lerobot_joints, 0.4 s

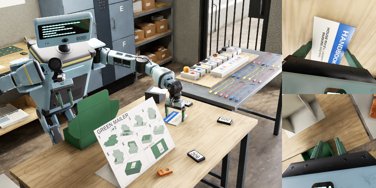R joints 135 51 -85 118 -95 96 75, 500 -235 301, 42 -8 -91, -15 -99 2, 40. L joints 107 35 -95 43 -87 76 -69, 649 404 12, 1 -1 -100, -98 -22 0, 105. Torso joints 408. Base. Camera 1813 -872 1021, -68 59 -44, 67 74 -5
{"right_j1.pos": 135.4, "right_j2.pos": 50.5, "right_j3.pos": -84.9, "right_j4.pos": 117.9, "right_j5.pos": -94.8, "right_j6.pos": 96.5, "right_j7.pos": 74.6, "right_grip.pos": 37, "left_j1.pos": 106.9, "left_j2.pos": 35.2, "left_j3.pos": -95.5, "left_j4.pos": 43.5, "left_j5.pos": -86.9, "left_j6.pos": 76.4, "left_j7.pos": -69.0, "left_grip.pos": 95, "t1.pos": 408.3, "forward.pos": 0.0, "left.pos": 0.0, "turn_left.pos": 0.0}

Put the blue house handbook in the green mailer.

{"right_j1.pos": 135.4, "right_j2.pos": 50.6, "right_j3.pos": -84.9, "right_j4.pos": 117.9, "right_j5.pos": -94.8, "right_j6.pos": 96.5, "right_j7.pos": 74.7, "right_grip.pos": 37, "left_j1.pos": 108.0, "left_j2.pos": 36.0, "left_j3.pos": -95.4, "left_j4.pos": 45.0, "left_j5.pos": -87.0, "left_j6.pos": 77.4, "left_j7.pos": -68.3, "left_grip.pos": 90, "t1.pos": 408.3, "forward.pos": 0.0, "left.pos": 0.0, "turn_left.pos": 0.0}
